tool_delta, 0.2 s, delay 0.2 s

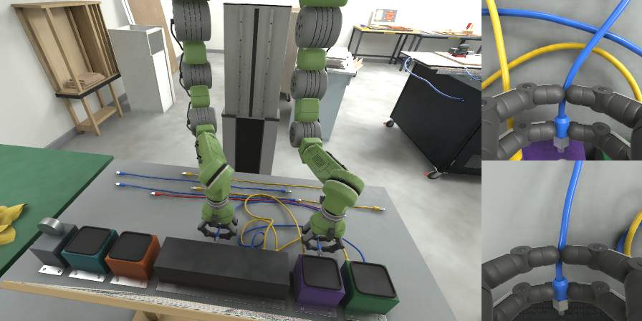R -51 631 431, 0 100 1, 99 0 -14, 0, tips 18 -9 130, 18 7 130, -18 11 129, -18 -13 130. L 259 629 391, 0 100 0, 99 0 -13, 0, tips 18 9 131, 18 -6 130, -18 -12 130, -18 13 129. Base. Camera 662, 2 61 79, 100 -3 0

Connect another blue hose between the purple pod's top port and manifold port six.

R480500500500499500500t500515489i500476482m500479485r500523485 L480502500499500499500t500483488i500523482m500523484r500478485 B500500500
